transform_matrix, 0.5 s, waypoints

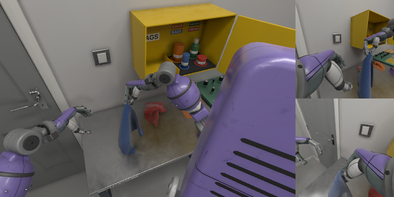R 555 9 325, -19 47 -86, 94 35 -1, 0, tips 14 43 124, 22 49 125, 4 49 126, -12 47 122. L 528 183 307, 4 -63 -77, -92 28 -27, 60, tips 15 -9 124, 21 -84 125, 4 -84 125, -13 -85 121. Base. Camera 89 118 824, 65 -28 -70, -38 -92 2
right matrix: -0.300 0.935 -0.187 0.555 0.807 0.354 0.474 0.009 0.509 -0.008 -0.861 0.325; gripper: 0.000; thumb: 0.014 0.043 0.124; index: 0.022 0.049 0.125; middle: 0.004 0.049 0.126; ring: -0.012 0.047 0.122
left matrix: -0.390 -0.920 0.038 0.528 -0.721 0.280 -0.634 0.183 0.573 -0.274 -0.772 0.307; gripper: 0.060; thumb: 0.015 -0.009 0.124; index: 0.021 -0.084 0.125; middle: 0.004 -0.084 0.125; ring: -0.013 -0.085 0.121
base: 0.000 0.000 0.000

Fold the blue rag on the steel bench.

right matrix: -0.182 0.977 -0.109 0.552 0.851 0.212 0.480 -0.002 0.492 -0.005 -0.871 0.339; thumb: 0.021 0.082 0.101; index: 0.018 0.025 0.112; middle: 0.005 0.037 0.119
left matrix: -0.063 -0.996 0.055 0.526 -0.721 0.007 -0.693 0.203 0.690 -0.083 -0.719 0.286; middle: 0.004 -0.085 0.125
